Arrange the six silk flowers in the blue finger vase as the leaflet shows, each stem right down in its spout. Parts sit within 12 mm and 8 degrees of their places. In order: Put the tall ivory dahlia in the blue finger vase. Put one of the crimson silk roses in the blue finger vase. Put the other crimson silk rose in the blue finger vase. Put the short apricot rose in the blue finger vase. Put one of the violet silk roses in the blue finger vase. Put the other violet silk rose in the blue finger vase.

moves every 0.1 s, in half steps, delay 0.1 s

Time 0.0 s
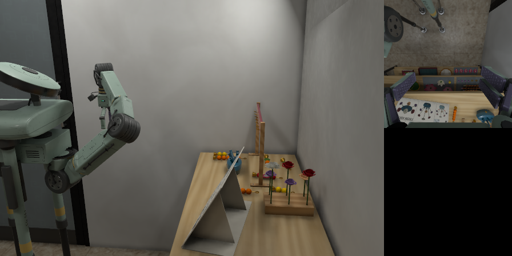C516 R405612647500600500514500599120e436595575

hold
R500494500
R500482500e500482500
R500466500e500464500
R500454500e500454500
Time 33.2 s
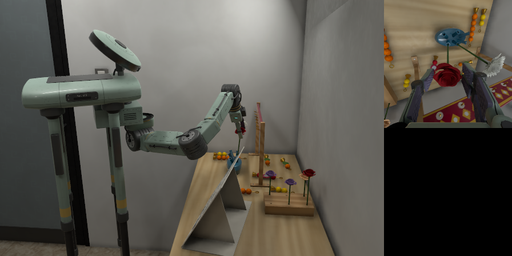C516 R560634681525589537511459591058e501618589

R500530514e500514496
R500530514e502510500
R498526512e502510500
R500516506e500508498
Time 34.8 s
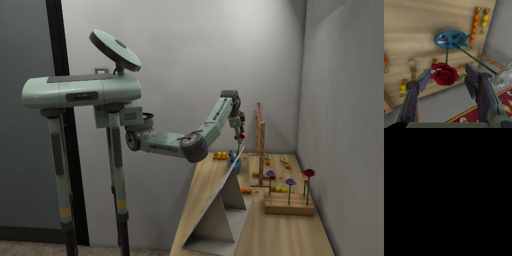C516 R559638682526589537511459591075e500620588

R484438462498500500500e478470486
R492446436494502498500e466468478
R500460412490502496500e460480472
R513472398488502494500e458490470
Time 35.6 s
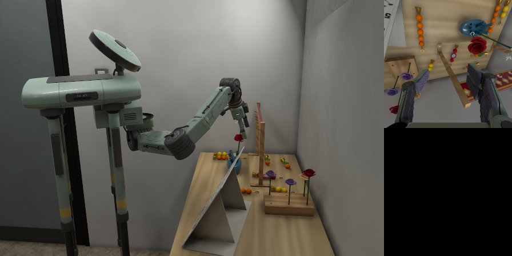C516 R563623646532592524511472595078e486613579

R557502406486502494500e492494496
R564506410484502494500e500494502
R570508414484502494500e506494506
R572512420486502492500e516496510
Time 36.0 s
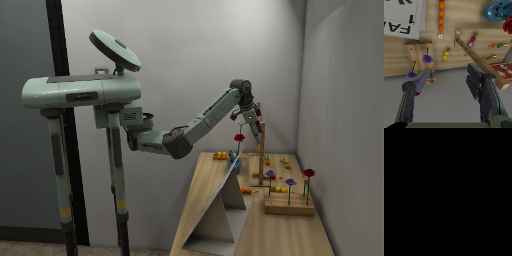C516 R576624627536592514511481598078e486612579

R574514422486502492500e520500512
R576518424486502492500e520496514
R576520426486502492500
R576522426486504492500
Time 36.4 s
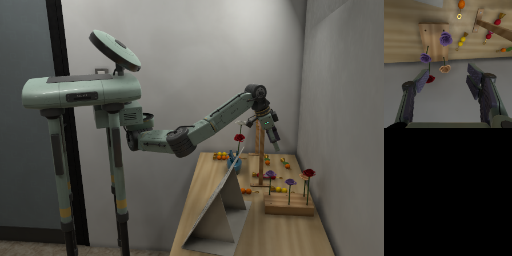C516 R592627610540591505511490599078e491612582

R576524428486502492500
R574530434488502494500
R568536444490502494500e534506526
R552536464492502494500e524508518
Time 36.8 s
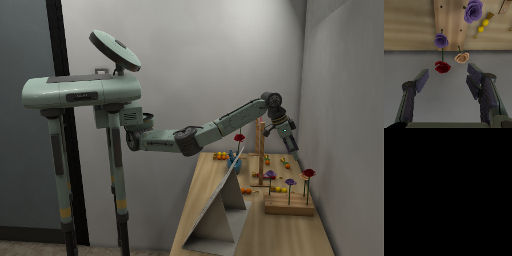C516 R608634595543590497512497599078e498613588

R534532482494502496500e514510510
R518518496
R506508500498500498500
hold
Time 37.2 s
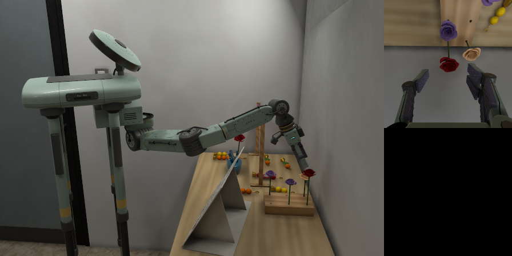C516 R612638593544589495513500599078e500614589

hold
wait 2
R500498502
hold
hold
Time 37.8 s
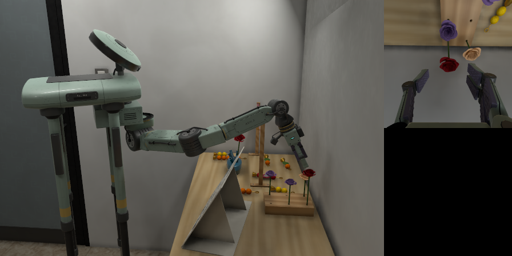C516 R612638593545589495513500599078e500614589

hold
R508514500
R516530498500500500490
R522542496
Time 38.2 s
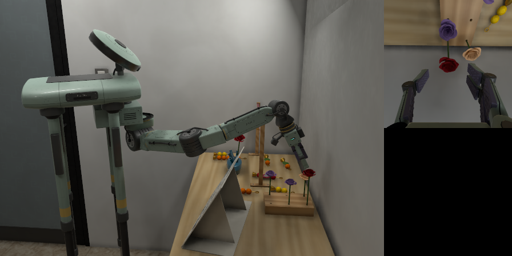C516 R613640593545589495513500599078e501615589

R524546496
R522544498
R518536498
R514528498
